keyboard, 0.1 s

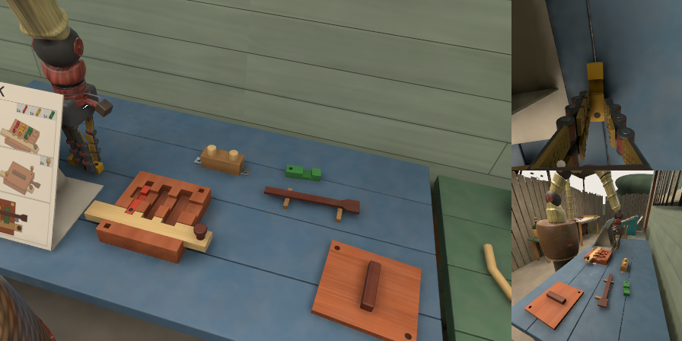R -348 615 708, 0 100 0, 35 0 93, 20. Camera 1450, 4 66 75, 100 -7 0

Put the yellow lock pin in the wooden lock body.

> d16 r9 w3 e5 x11
